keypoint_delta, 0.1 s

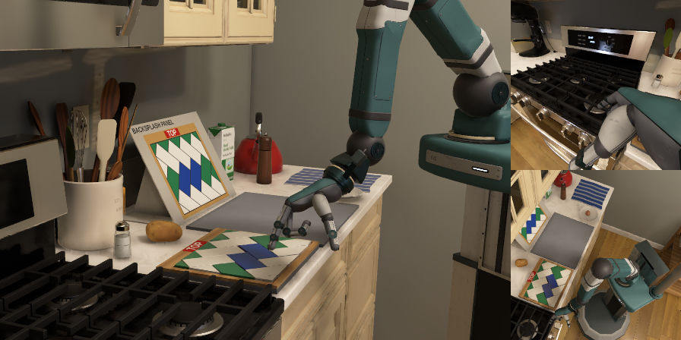R 100 393 1240, -5 81 -59, -98 8 19, 71, tips 16 -12 123, 16 105 124, 7 43 74. Base. Camera 540, 1 20 98, 100 -3 0

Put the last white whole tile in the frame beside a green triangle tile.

done
